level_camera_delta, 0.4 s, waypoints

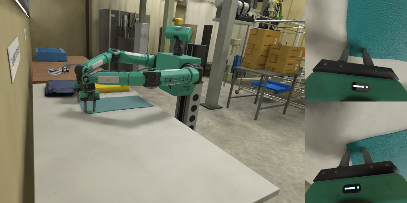R -456 496 1368, 1 100 -4, 88 1 48, 39. L -352 497 1195, -1 100 3, 88 -1 48, 40. Base. Camera 513, 3 32 95, 100 -9 0

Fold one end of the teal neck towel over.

R501502501 L500504500500500500501 B500500500
